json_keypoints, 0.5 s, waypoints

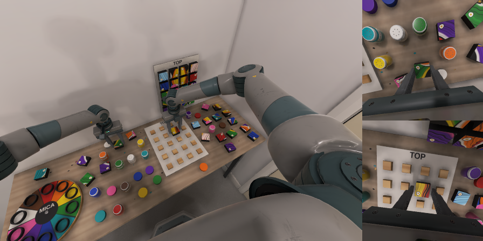R 632 -199 864, 0 0 -100, 10 -100 0, 60. L 671 149 855, 0 0 -100, -1 100 0, 49. Base. Camera 130 -30 1584, 59 -25 -77, -39 -92 0
{"right": {"points": [632.2, -199.2, 983.9, 628.4, -158.9, 864.1, 636.2, -238.4, 863.7]}, "left": {"points": [671.1, 148.9, 974.9, 671.0, 183.1, 854.8, 671.7, 113.9, 855.0]}, "base": [0.0, 0.0, 0.000]}

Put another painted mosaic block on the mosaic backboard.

{"right": {"points": [587.1, -272.2, 1017.6, 602.8, -233.5, 897.8, 572.0, -310.5, 897.5]}, "left": {"points": [620.7, 84.8, 1017.5, 608.2, 111.1, 897.4, 634.6, 58.2, 897.7]}, "base": [-0.3, -0.2, 0.000]}
